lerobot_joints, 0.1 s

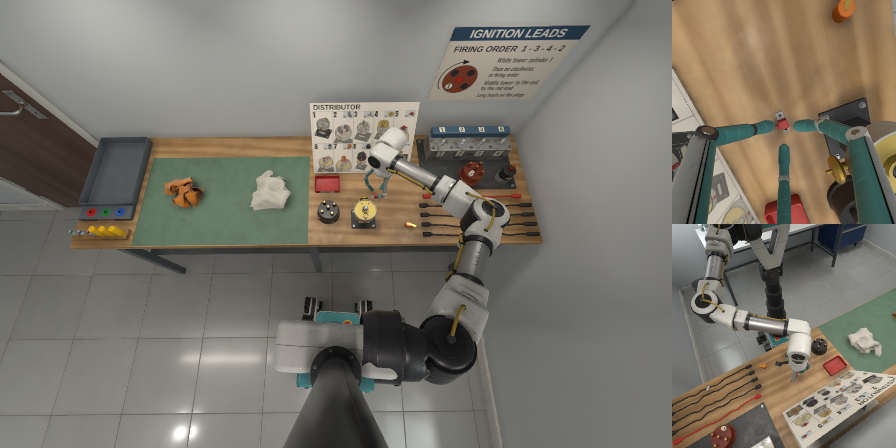R joints 72 32 -86 87 79 -84 -79, 609 -136 856, -7 3 -100, -70 71 7, 29, tips 0 -21 200, 18 10 199, -19 11 199. Torso joints 423. Base. Camera 41 -4 1922, 36 3 -93, 6 -100 0
{"j1.pos": 71.9, "j2.pos": 31.7, "j3.pos": -86.2, "j4.pos": 87.2, "j5.pos": 78.6, "j6.pos": -84.5, "j7.pos": -79.2, "grip.pos": 17, "thumb_x.pos": 0.0, "thumb_y.pos": -20.9, "thumb_z.pos": 199.7, "index_x.pos": 18.2, "index_y.pos": 10.4, "index_z.pos": 199.2, "middle_x.pos": -18.5, "middle_y.pos": 10.9, "middle_z.pos": 199.4, "t1.pos": 422.8, "forward.pos": 0.0, "left.pos": 0.0, "turn_left.pos": 0.0}

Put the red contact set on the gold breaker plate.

{"j1.pos": 70.5, "j2.pos": 33.1, "j3.pos": -87.2, "j4.pos": 91.8, "j5.pos": 72.8, "j6.pos": -82.4, "j7.pos": -68.7, "grip.pos": 17, "thumb_x.pos": 0.0, "thumb_y.pos": -20.7, "thumb_z.pos": 199.6, "index_x.pos": 18.2, "index_y.pos": 10.6, "index_z.pos": 199.2, "middle_x.pos": -18.7, "middle_y.pos": 10.9, "middle_z.pos": 199.3, "t1.pos": 422.7, "forward.pos": -0.1, "left.pos": -0.1, "turn_left.pos": 0.0}
